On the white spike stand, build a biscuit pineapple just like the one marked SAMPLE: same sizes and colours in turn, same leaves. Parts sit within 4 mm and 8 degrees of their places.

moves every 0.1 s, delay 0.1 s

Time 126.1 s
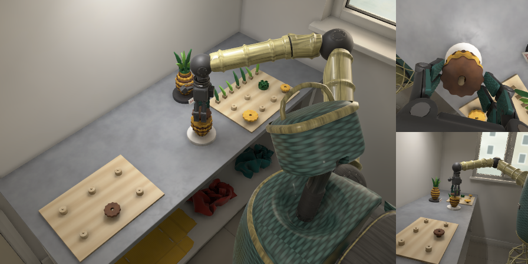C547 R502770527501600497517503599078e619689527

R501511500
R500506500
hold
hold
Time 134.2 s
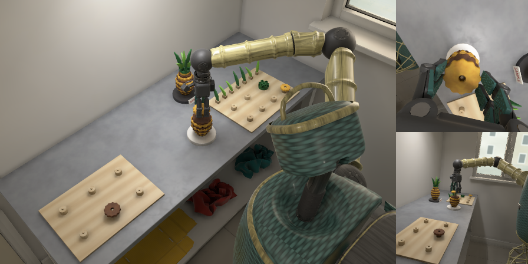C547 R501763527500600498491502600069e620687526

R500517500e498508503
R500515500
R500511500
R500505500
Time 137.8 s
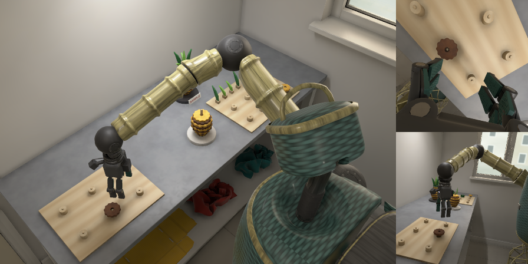C547 R428773438501600500514500599084e526676497

R480517474e474510482
R487514483500501501500
R493509491
R497504497
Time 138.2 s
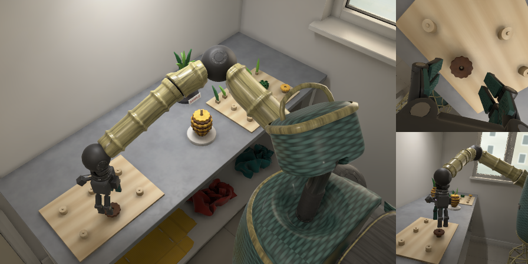C547 R420780428500600500516500599084e514680489

hold
hold
hold
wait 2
R501500501
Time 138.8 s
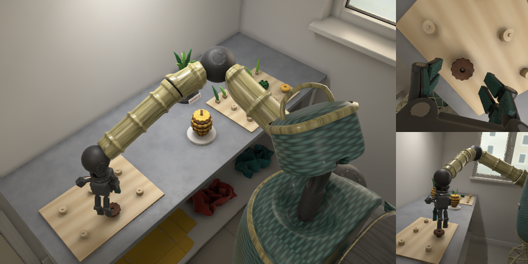C547 R419781427500600500516500599084e513681488

hold
hold
hold
R500506500500501500491
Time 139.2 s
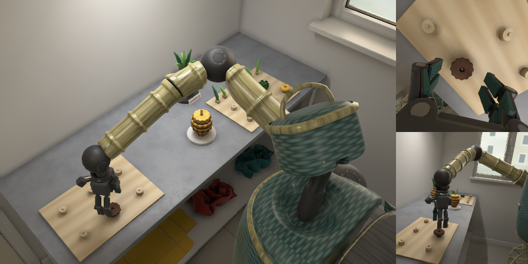C547 R419781428500600500516500599084e514680488

R500514500
R500520500e495513502
R500522500
R500519500
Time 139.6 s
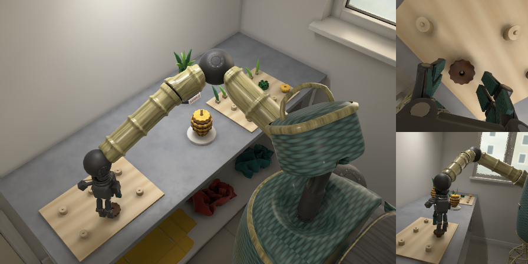C547 R419787428500600500517500599075e512683489

R500514499
R500507499
R500502500
hold
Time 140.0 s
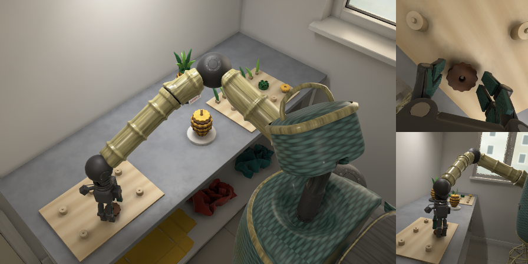C547 R419792427500600500516500599075e510686488

hold
R500500500500501500481
hold
hold
hold
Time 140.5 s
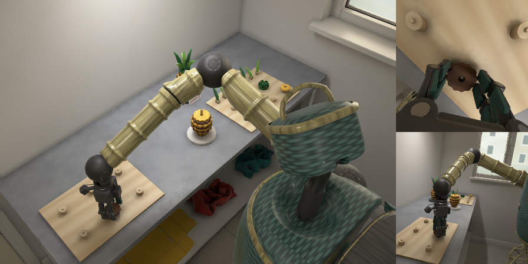C547 R419792428500600500517500598058e510686488

R500498500
R500491500500500500497
R501483501e506494503
R507475508
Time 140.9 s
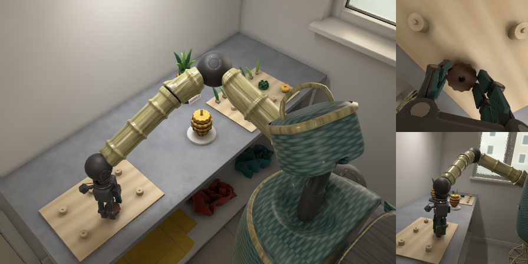C547 R419790428500600500517500598057e511685488

R514472517
R523475528e531485521
R529482535e537490527
R532486539e541491528
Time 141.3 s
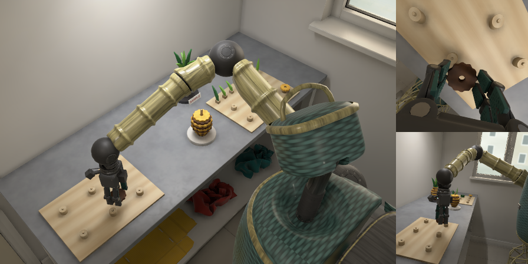C547 R427779437499600500517500598057e520679494

R532486539e541491525
R532486539e542493524
R532486540e543493522
R532486540e544494520
